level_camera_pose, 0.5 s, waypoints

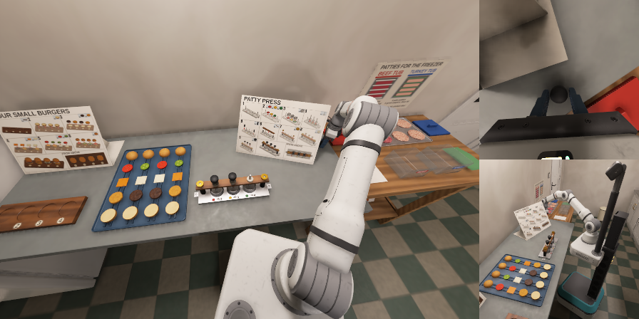R 478 659 645, -5 100 3, 44 -1 90, 39. Base. Head 15 52. Camera 684, 0 78 62, 100 0 0
R619665411495600503544499590039 B500500500 E500500

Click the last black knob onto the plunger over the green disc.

R619659410495600503544499590022
